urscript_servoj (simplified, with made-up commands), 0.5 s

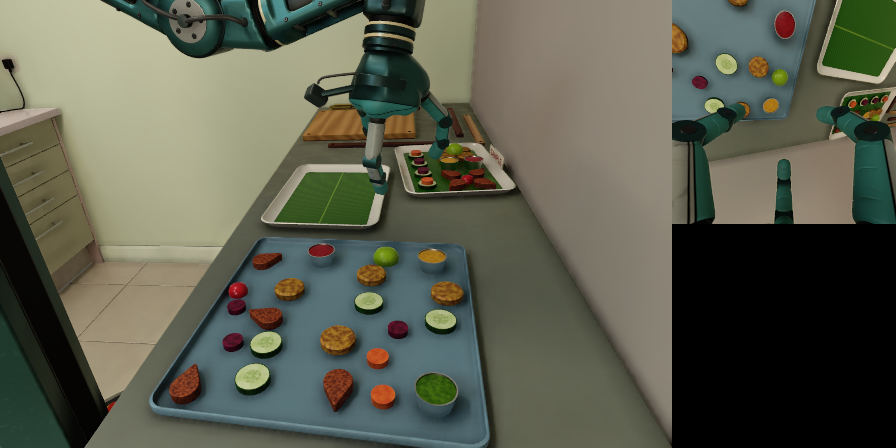R joints 34 54 54 -19 -115 -83, 549 -287 218, 24 29 -93, 70 61 37, 91, tips 0 -59 153, 45 26 153, -45 26 153. Torso joints 746. Base. Camera 287 -838 427, 25 85 -46, 95 -32 -6
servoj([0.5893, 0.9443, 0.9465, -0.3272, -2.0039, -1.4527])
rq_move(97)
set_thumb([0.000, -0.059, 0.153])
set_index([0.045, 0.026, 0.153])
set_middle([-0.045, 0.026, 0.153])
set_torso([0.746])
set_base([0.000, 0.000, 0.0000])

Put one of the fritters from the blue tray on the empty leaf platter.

servoj([0.7658, 0.6653, 1.4925, -0.2600, -1.7469, -2.5564])
rq_move(150)
set_thumb([0.000, -0.039, 0.153])
set_index([0.032, 0.019, 0.153])
set_middle([-0.032, 0.019, 0.153])
set_base([0.000, 0.000, 0.0004])
